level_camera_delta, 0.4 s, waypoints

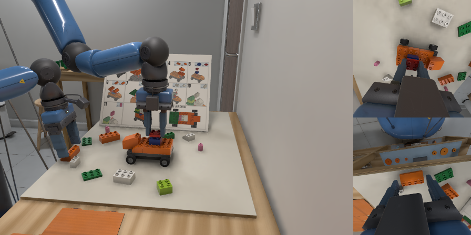R -315 355 669, 15 99 -1, 4 0 100, 74. L -56 298 663, 0 100 0, -99 0 11, 31. Base. Camera 396, 1 36 93, 100 -1 0

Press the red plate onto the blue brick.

R500517500500501501500 L499507497500502500490 B500500500
